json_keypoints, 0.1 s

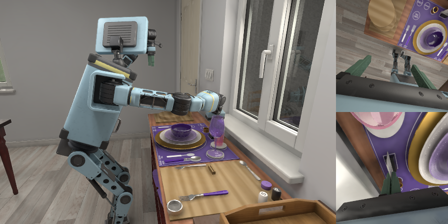R 675 -143 74, 4 25 -97, -99 13 -1, 1. L 354 246 470, 0 0 -100, 0 -100 0, 110. Base. Camera 79 -1151 524, 27 92 -29, 96 -28 -1
{"right": {"points": [670.0, -172.4, 190.0, 685.4, -143.9, 73.9, 664.4, -141.2, 73.7]}, "left": {"points": [354.6, 246.0, 590.0, 354.5, 180.6, 470.2, 354.5, 310.6, 469.8]}, "base": [0.0, 0.0, 0.000]}

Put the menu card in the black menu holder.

{"right": {"points": [670.1, -173.6, 189.7, 692.9, -145.0, 74.0, 657.1, -140.5, 73.7]}, "left": {"points": [354.7, 246.0, 590.0, 354.5, 180.6, 470.2, 354.5, 310.6, 469.8]}}
